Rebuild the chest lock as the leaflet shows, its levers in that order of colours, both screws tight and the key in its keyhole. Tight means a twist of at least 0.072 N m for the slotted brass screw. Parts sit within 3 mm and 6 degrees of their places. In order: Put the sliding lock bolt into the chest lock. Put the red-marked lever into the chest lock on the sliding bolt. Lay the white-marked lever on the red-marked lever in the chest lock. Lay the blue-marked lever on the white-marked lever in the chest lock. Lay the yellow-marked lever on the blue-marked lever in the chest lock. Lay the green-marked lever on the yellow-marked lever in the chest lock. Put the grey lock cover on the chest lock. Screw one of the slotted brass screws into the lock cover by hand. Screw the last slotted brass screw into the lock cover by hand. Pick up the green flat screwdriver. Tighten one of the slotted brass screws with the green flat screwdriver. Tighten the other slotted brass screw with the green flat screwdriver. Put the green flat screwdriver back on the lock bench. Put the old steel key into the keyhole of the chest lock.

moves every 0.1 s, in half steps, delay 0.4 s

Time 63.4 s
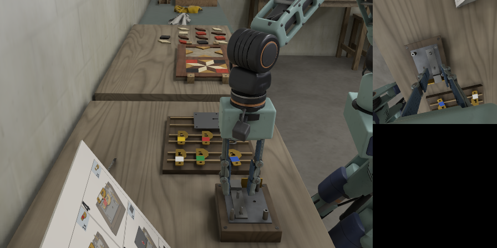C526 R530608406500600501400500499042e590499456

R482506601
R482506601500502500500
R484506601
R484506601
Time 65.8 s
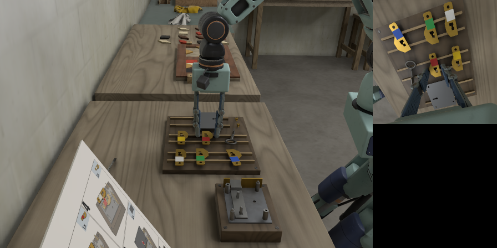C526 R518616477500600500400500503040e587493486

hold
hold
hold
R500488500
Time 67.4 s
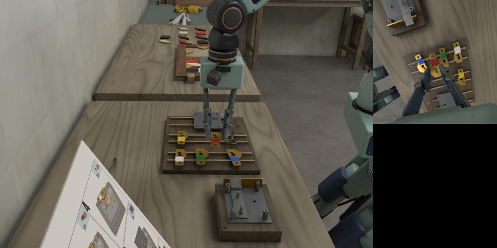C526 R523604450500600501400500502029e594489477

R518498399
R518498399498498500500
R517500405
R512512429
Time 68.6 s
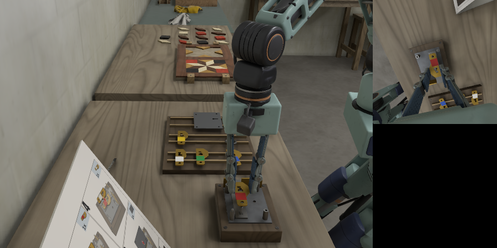C526 R531606402500600499400500500029e590498456

R500510500
R500516498
R502516500
hold
R500502500
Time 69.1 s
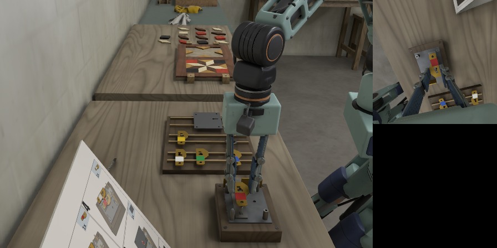C526 R531606403500600500400500500029e590498456

hold
hold
R500508500
R500516500
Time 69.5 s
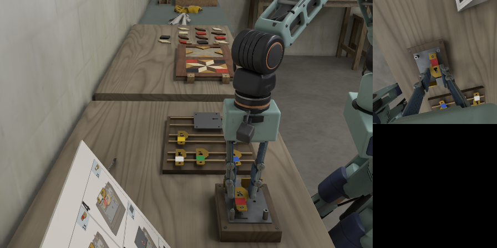C526 R531609402500600500400500500029e590499455

R500516500
R500508500
R500502500
R500502500500500500512
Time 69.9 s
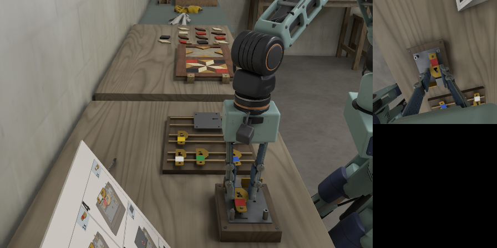C526 R531611402500600500400500500029e589500455

hold
R500500500
hold
hold
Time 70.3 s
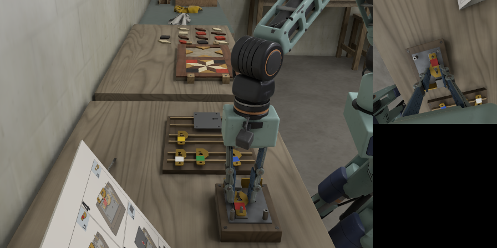C526 R531612402500600500400500500030e589500454

hold
R500486500
R498470502500500500506
R493456512
R484454527
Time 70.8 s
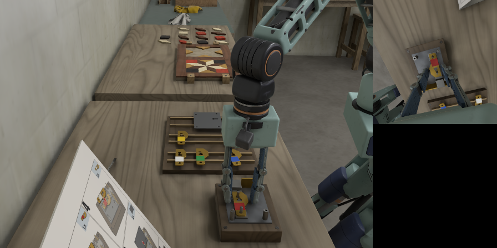C526 R531612402500600500400500500042e589500454

R467472550
R454494571
R448506579
R448508579
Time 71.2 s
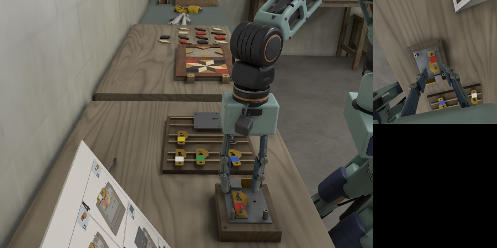C526 R530605404500600500400500500048e590498456

R448508579e474506538
R447508581
R447506581
R448506579
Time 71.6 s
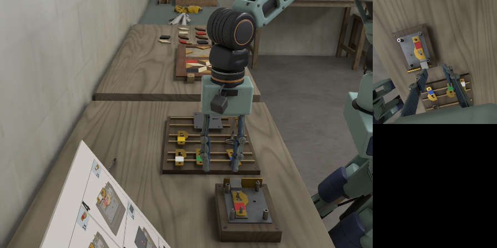C526 R520603419500600500400500500048e588497462

R450508577
R452512573
R465524552
R482532529
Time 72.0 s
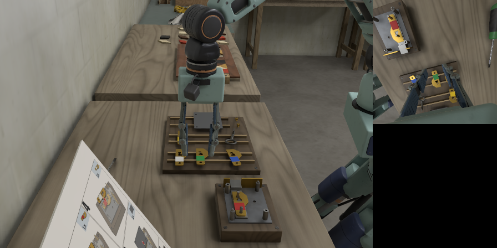C526 R509605437500600500400500500048e582499470

R493522510
hold
hold
hold
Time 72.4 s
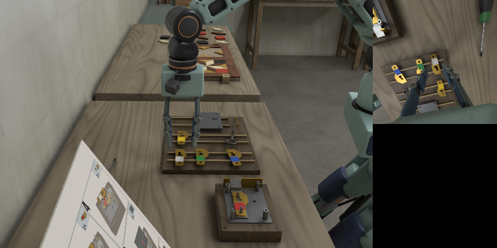C526 R500609450500600500400500500048e577503475

R502514500500498500489
R504526500
R502528500
R502520500
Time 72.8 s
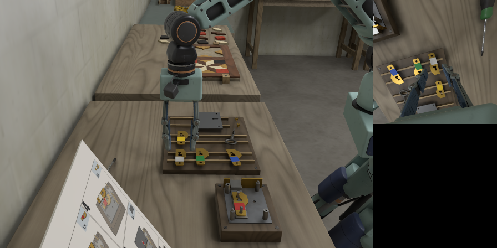C526 R499611451500600500400500500048e575504476

hold
R500502500
R500502500500500500480
hold
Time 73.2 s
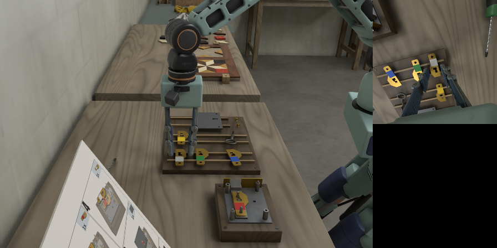C526 R500616451500600500400500499037e574506475

hold
hold
hold
hold
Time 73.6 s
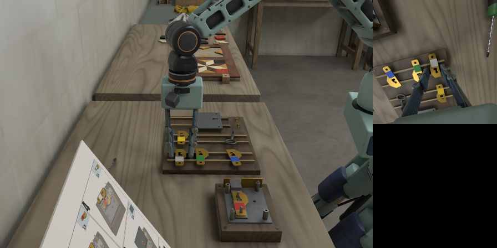C526 R500616451500600500400500499033e574506475

R500488500
R500472498
R506450492
R513440479
R529454454
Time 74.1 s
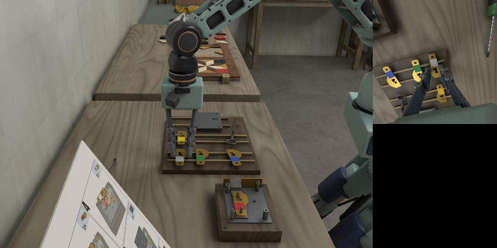C526 R500616451500600500400500499026e574506475

R544480431
R550494421
R550494421
R552496421
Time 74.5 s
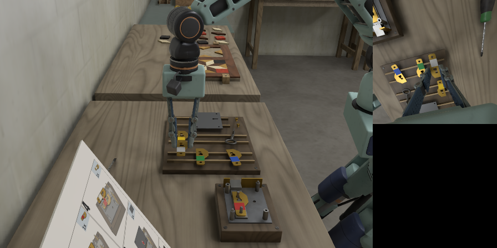C526 R501607449500600500400500499026e578502475

R552496419
R551494419
R550494421
R550498421e513500475
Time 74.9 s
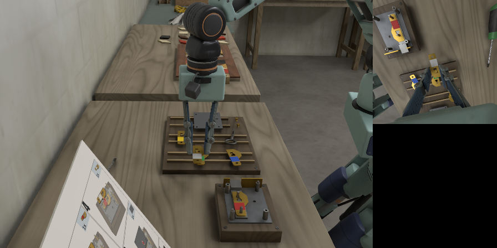C526 R511604433500600500400500499026e584498468

R548500425498500498500
R535512444
R520524467498500500500
R509520485
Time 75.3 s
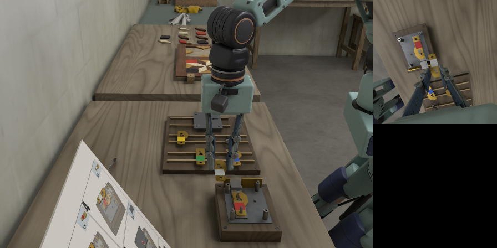C526 R523603415500600501400500499026e589497461

hold
hold
hold
R500504500
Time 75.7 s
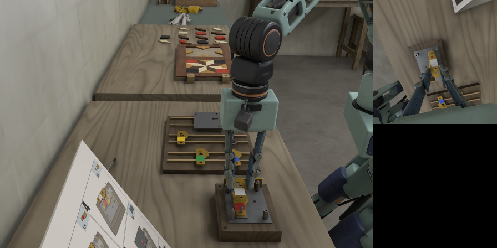C526 R531605403500600500400500499026e590498456

R500508500
R498510500
R498510498
R500510498
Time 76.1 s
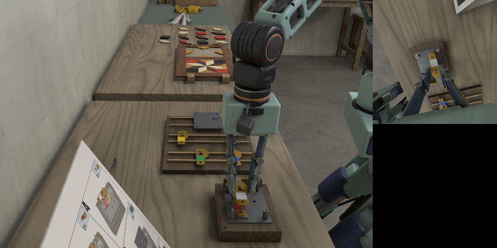C526 R531606402500600499400500499026e590498456

R500510500
hold
hold
hold
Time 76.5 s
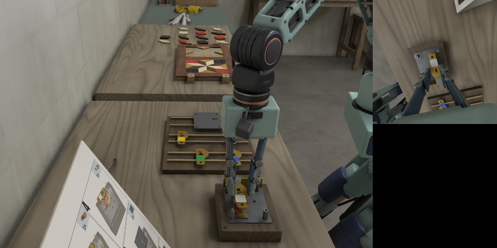C526 R531608402500600500400500499026e589499456

R500506500
R500512500
R500512500
R500506500
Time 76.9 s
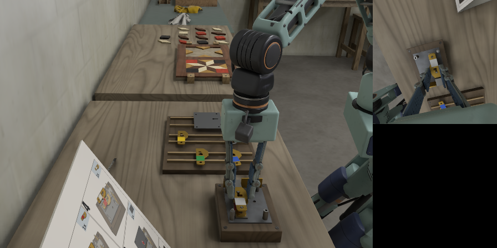C526 R531609402500600500400500499026e589500455

hold
R500500500500502500512
hold
hold
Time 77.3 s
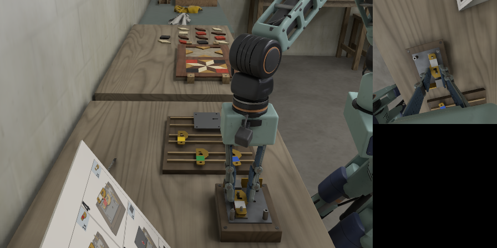C526 R531611402500600500400500499026e588500455

hold
hold
hold
R500488500
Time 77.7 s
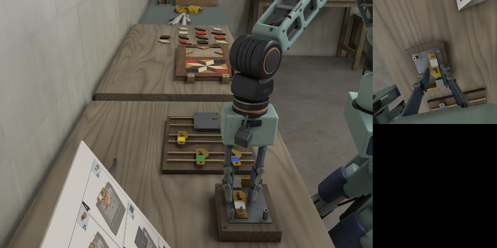C526 R531612402500600500400500500038e588500455

R500472502500498500509
R501458518
R504456540502496500500
R504476566502494500500
R507498586500492500500
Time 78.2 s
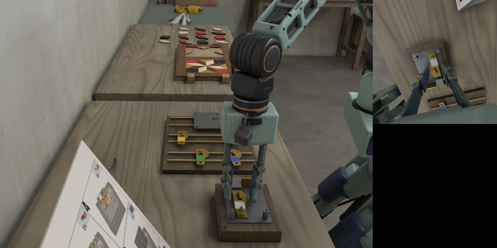C526 R531610402500600500400500500039e588500455

R506508598500492500500
R508508600500490500500
R508508598502490498500
R505508596502492498500
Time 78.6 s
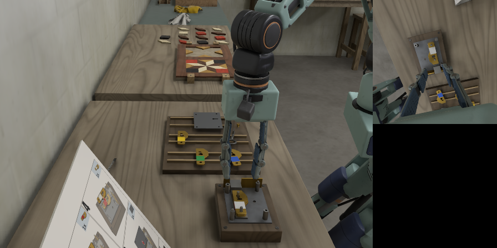C526 R532603413500600500400500496048e592494461

R505510596502492500500
R507514590502492500500
R504524564500494500500
R500532536500496500500
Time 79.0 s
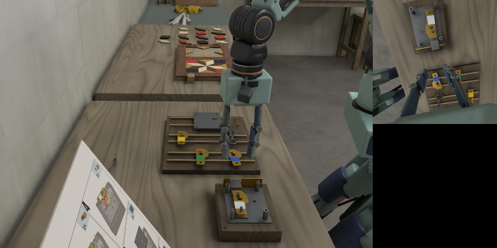C526 R533605434500600500401500489048e597488471

R501524516
hold
hold
hold
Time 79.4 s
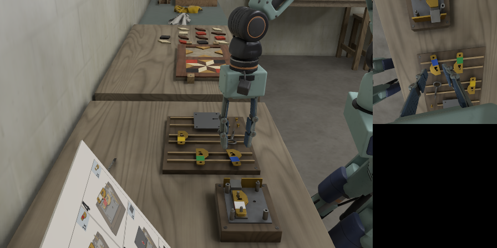C526 R534609451500600499401500484048e599486478

hold
hold
R500514500500500500495
R500528502
R500528502
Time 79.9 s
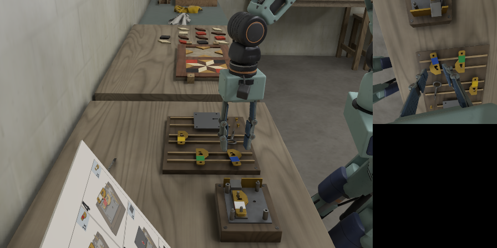C526 R534611452500600500401500483048e598486478

R500518500
R500508500
hold
R502504500500502500480
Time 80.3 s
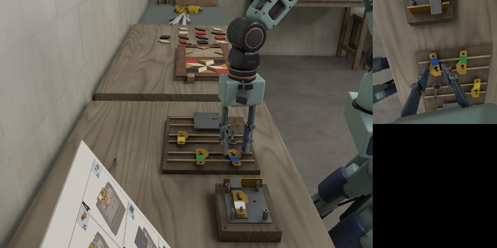C526 R534615452500600500401500483043e597487478

hold
R500504500500500500500
hold
hold
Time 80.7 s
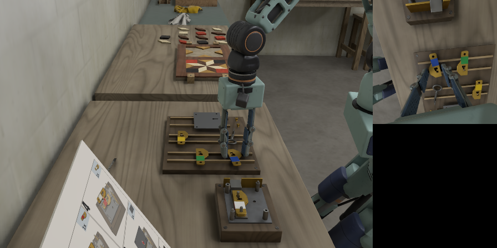C526 R534616452500600500401500483043e595488478

hold
R498490500
R498474498
R499450488
R500438472500502500500
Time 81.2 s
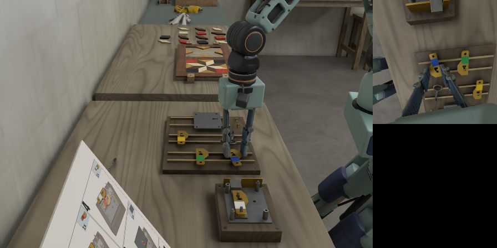C526 R534616452500600500401500484032e595488477

R499452442500506500500
R495478416500508500500
R495494404500508498500e478518467
R494496400500508500500e474522463
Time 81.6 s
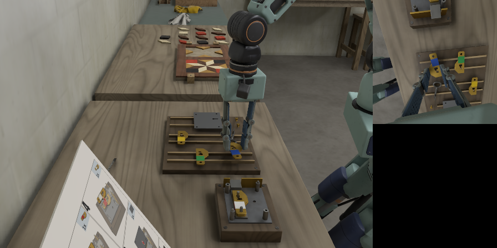C526 R534609450500600500401500484032e598486478

R494494402500510500500
R494496400498510500500
R494496402498508500500
R495498406498508502500
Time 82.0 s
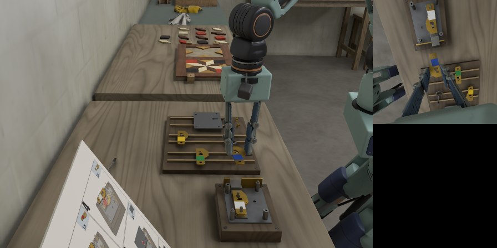C526 R533604432500600500401501490032e598488473

R496512430498506502500
R498524456498504500500
R499518482
R500506496
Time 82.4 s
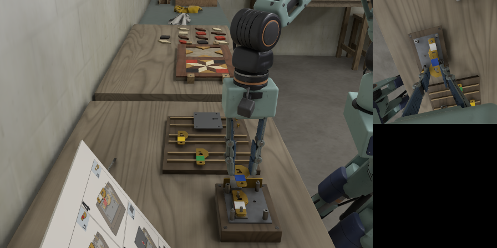C526 R532603410501600501400501497032e593494462

hold
hold
R500504502
R500508502
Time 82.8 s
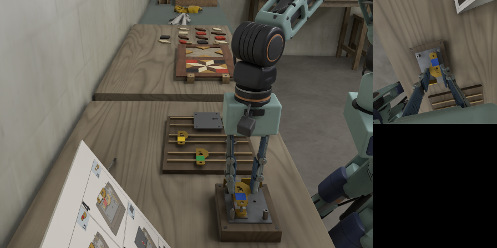C526 R532606402500600500400500499032e590498456

R500510502
R500510500
R500510500
R500510500
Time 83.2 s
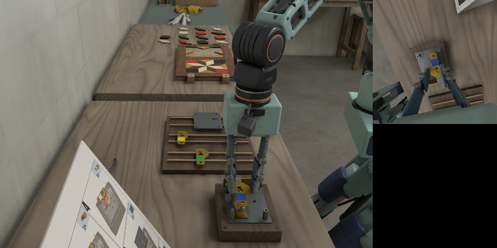C526 R532607402500600500400500499032e590498456

hold
hold
R500500500
hold
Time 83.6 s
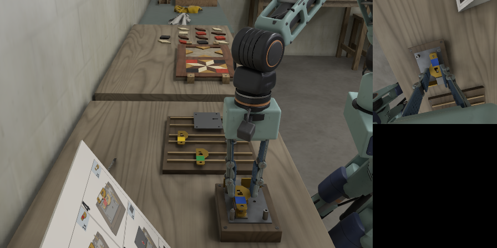C526 R532609403500600500400500499032e589499456

hold
R500504500
R500506500
R500508500
hold
R500502500
R500500500500498502513
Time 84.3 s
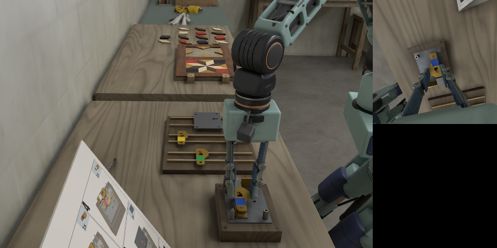C526 R532610403500600500400500499032e589499455

hold
R500500500500500500500
hold
hold
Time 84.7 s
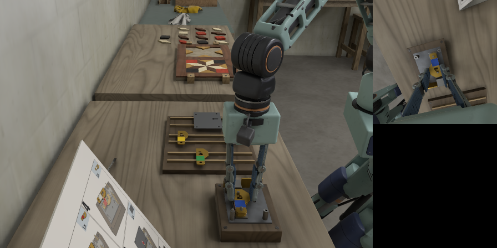C526 R532611403500600500400500499032e589500455

hold
R500486500
R498472504
R491462523500500500503
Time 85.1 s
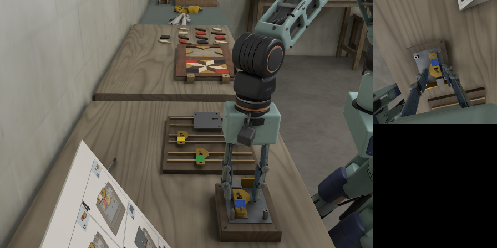C526 R532611403500600500400500499046e589499455

R481462547
R468478574
R461496592
R460506598
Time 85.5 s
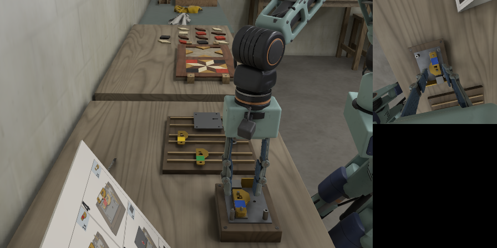C526 R531607403500600500400500499046e590498456

R460506600
R460504600
R460504598502502500500
R460506598
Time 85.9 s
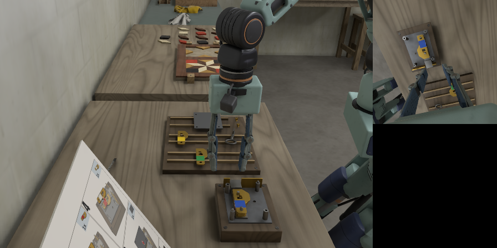C526 R524603420500600500400500499049e590495463

R460508598e480506543
R460506598
R459506598
R459506596
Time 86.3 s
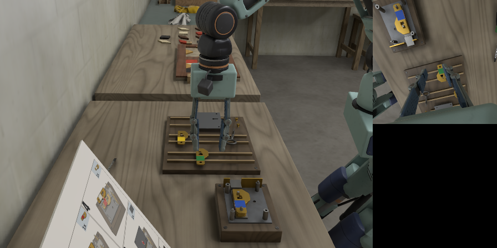C526 R515604442500600500400500499049e588494472

R463510592
R472520570
R484532539
R493522514
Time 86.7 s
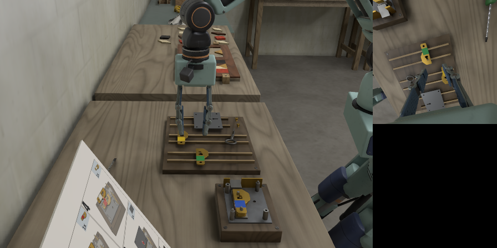C526 R506606464500600500400500499049e583496481

R498508504
hold
hold
R498514498500500500490
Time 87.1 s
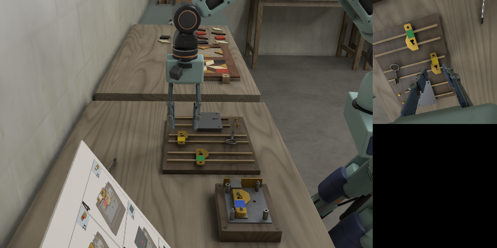C526 R501611477500600500400500500049e579500487

R498528498
R498528498
R500520500
R500508500
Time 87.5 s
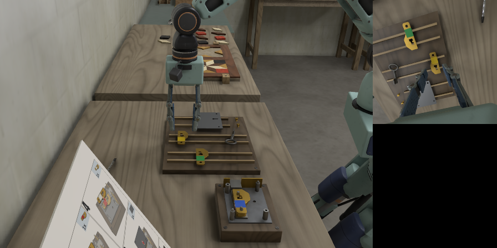C526 R501611477500600500400500500049e578500487

hold
R500504500500500500480
hold
hold
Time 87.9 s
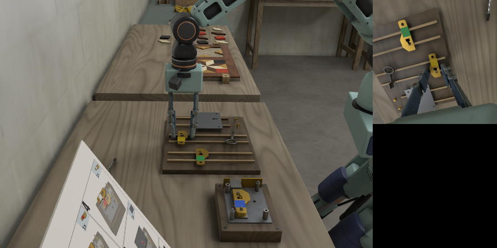C526 R501616476500600500400500500039e576502487

hold
hold
hold
hold
hold
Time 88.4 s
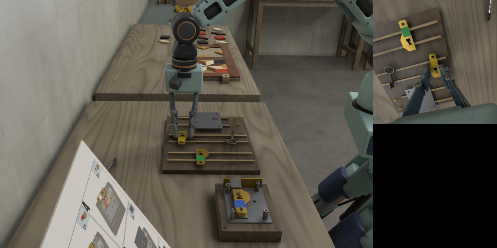C526 R501616476501600500400501500028e576502487

R498490500
R500472498
R505448486
R514436467
R525456439
R535482412
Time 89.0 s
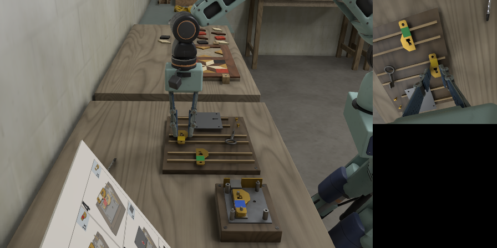C526 R501615476500600500400500500028e576502487

R540496398
R542496397
R540496400
R540496400
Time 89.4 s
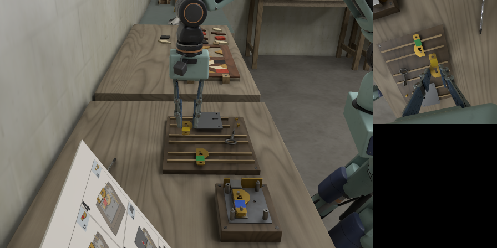C526 R505605467500600500400500500028e582497484

R540496400
R542496399
R540496400498500500500e508504467
R540496400e506508468
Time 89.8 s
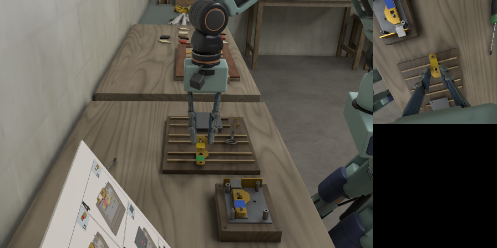C526 R514604444500600501400500500028e586495475

R540498402
R541500406
R530514426
R517524453
